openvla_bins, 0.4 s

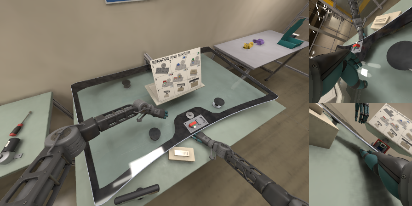R 324 288 846, -24 31 92, -56 -82 13, 29, tips 55 104 75, 26 143 97, 4 153 102, -18 145 97. L 39 96 771, 11 21 97, -97 -20 15, 51, tips 15 -14 124, 21 -79 125, 4 -80 126, -13 -80 122. Base. Camera 1654, 0 -60 -80

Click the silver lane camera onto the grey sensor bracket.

115 117 141 135 124 132 78 128 128 128 128 128 128 128 128 128 128 128 128 128 128 128 128 128 128 134 128 128 128 128 128 128 128 128 128 128 128 128 128 128 128
